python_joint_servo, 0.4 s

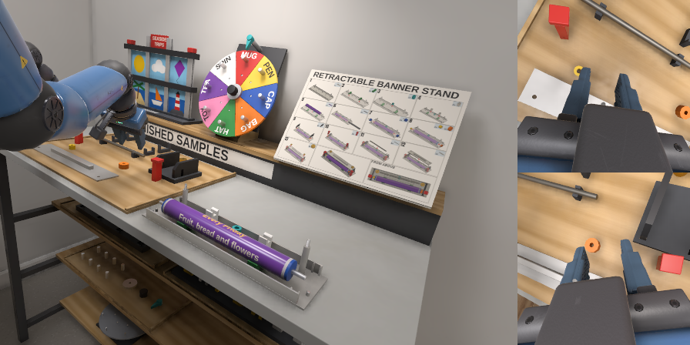R joints -38 30 70 1 -61 10, 613 202 1024, 50 40 -77, 50 -86 -12, 42. L joints 28 13 97 9 -76 -7, 588 446 1023, 57 13 -81, 32 -94 8, 34. Torso joints 805. Base. Camera 106 -504 1258, 82 47 -32, 54 -83 15
right.servo_j([-0.661, 0.531, 1.223, 0.009, -1.062, 0.176])
right.gripper.move(0.042)
left.servo_j([0.488, 0.236, 1.702, 0.162, -1.333, -0.127])
left.gripper.move(0.034)
torso.move(0.805)
base.move(0.000, 0.000, 0.000)

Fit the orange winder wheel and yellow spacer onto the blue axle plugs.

right.servo_j([-0.727, 0.637, 1.021, -0.078, -0.939, 0.127])
left.servo_j([0.547, 0.244, 1.655, 0.194, -1.215, -0.293])
